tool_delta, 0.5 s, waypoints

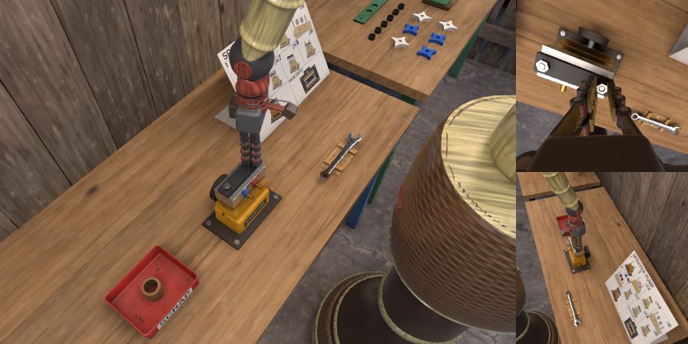R -16 706 587, -1 100 1, 22 0 98, 16. Camera 902, 0 80 60, 100 0 0

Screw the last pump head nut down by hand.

R498500501500499639494
